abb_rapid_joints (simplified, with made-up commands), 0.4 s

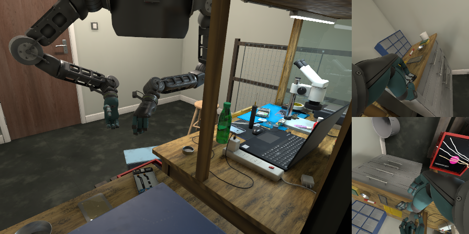R joints 36 46 -136 122 -49 -91 -59, 200 -182 137, 99 17 0, 0 0 -100, 31, tips 15 24 125, 21 69 125, 4 69 125, -12 70 122. L joints -15 12 -54 108 -48 -48 54, 328 -61 127, 33 -10 -94, -89 29 -34, 17, tips 17 -25 106, 17 -70 107, 6 -44 74, -10 -40 66. Torso joints 508. Base. Camera 1069 -48 516, -91 16 -39, 15 99 4
T_ROB_R: MoveAbsJ [35.8,45.9,-136.3,121.7,-49.5,-90.7,-58.5], v10, fine, tool0;
T_ROB_R: g_MoveTo 30.5;
T_ROB_R: Set_thumb [15.1,23.9,124.5];
T_ROB_R: Set_index [21.0,69.4,125.1];
T_ROB_R: Set_middle [4.1,69.5,125.1];
T_ROB_R: Set_ring [-12.4,70.3,121.7];
T_ROB_L: MoveAbsJ [-14.8,12.2,-54.0,108.5,-47.7,-47.9,53.8], v10, fine, tool0;
T_ROB_L: g_MoveTo 17.0;
T_ROB_L: Set_thumb [16.8,-24.6,106.3];
T_ROB_L: Set_index [17.2,-69.6,107.4];
T_ROB_L: Set_middle [6.3,-43.6,74.4];
T_ROB_L: Set_ring [-9.8,-40.3,66.0];
Set_torso [507.6];
Set_base [0.0,0.0,0.0];

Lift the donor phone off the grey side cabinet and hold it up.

T_ROB_R: MoveAbsJ [35.5,45.7,-136.3,121.6,-49.5,-90.9,-58.5], v300, fine, tool0;
T_ROB_R: g_MoveTo 31.0;
T_ROB_R: Set_thumb [15.2,23.6,124.6];
T_ROB_R: Set_index [20.9,69.6,125.1];
T_ROB_R: Set_middle [4.1,69.5,125.0];
T_ROB_R: Set_ring [-12.5,70.2,121.8];
T_ROB_L: MoveAbsJ [-15.0,12.3,-54.1,108.5,-48.0,-48.0,53.9], v200, fine, tool0;
T_ROB_L: g_MoveTo 17.1;
T_ROB_L: Set_thumb [16.8,-24.5,106.3];
T_ROB_L: Set_index [17.2,-68.9,107.4];
T_ROB_L: Set_middle [6.2,-44.0,74.7];
T_ROB_L: Set_ring [-9.9,-40.3,65.3];
Set_base [56.5,-84.9,11.9];
